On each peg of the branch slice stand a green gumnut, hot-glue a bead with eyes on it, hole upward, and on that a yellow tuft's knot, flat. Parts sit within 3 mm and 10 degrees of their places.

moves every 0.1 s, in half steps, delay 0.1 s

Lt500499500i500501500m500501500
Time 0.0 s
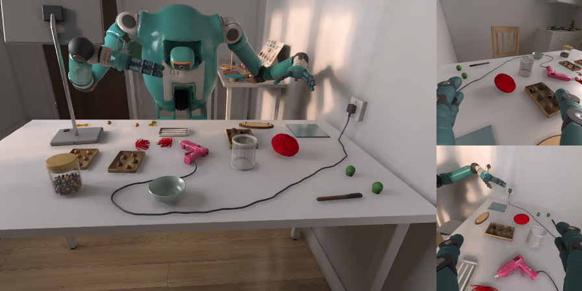C526 R452544476594528517523479405126t500425646i512574647m488574647e367564523 L582560526467528410406499534126t500575645i512426647m488426647e566573638

R506508502 L501500496503496499500t500491500i500509500m500509500
R515520505502504501500 L505500491505490498500t500488500i500512500m500512500
R526534511504508501500 L510502483509482499500t500489500i500511500m500511500
R534546517505510504500 L515506471511476498500t500491500i500511500m500511500
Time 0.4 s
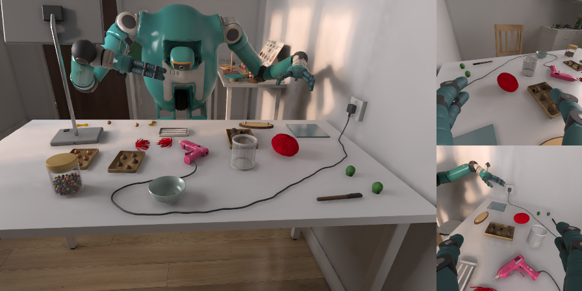C526 R455548477595529515521481404126t500425646i512574647m488574647e368566525 L583560524474532409404499527110t500564646i512437647m488437647e567572638

R539554520507512505500 L520514461512472496500t500493500i500511500m500511500
R540554525507514505500 L526522452514470497500t500494500i500511500m500511500
R540552531507518505500 L529528449513470498500t500494500i500511500m500511500
R538550537508518507500 L530530447513470498500t500494500i500511500m500511500
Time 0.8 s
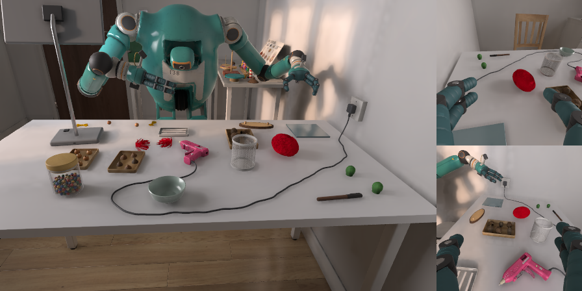C526 R463558481595531508513486402126t500425646i512574647m488574647e368571530 L588564515492540409400499509092t500557646i512448647m488448647e570571635

R534546542510520508500 L530532447515470499500t500493500i500511500m500511500
R528540546510520508500 L530534447515470501500t500492500i500511500m500511500e501518430
R520534552510520508500 L528532451515470501500t500491500i500512500m500512500e496520428
R512528555512520508500 L524528457515470501500t500491500i500511500m500511500e495516430
